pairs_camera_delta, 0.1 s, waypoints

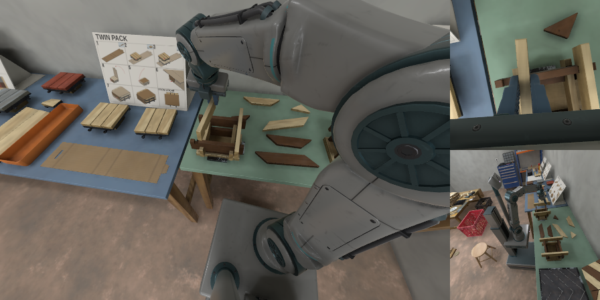R -42 -174 527, 6 22 97, 97 22 -11, 13. Base. Camera 1320, 0 -56 -83

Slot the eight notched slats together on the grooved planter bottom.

position x=-30 y=+14 z=+3 rotation rx=-0.1 ry=-1.2 rz=-2.9 grip=-13 | base forward=+0 left=+0 turn_left=+0.0
